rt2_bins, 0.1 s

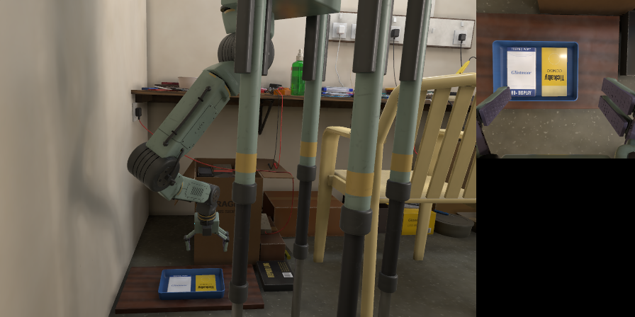R 494 -157 198, 21 -24 -95, -71 -71 3, 120. Camera -339 730 764, 61 -77 -18, -78 -62 3

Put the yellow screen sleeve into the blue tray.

0 128 128 129 128 128 128 0
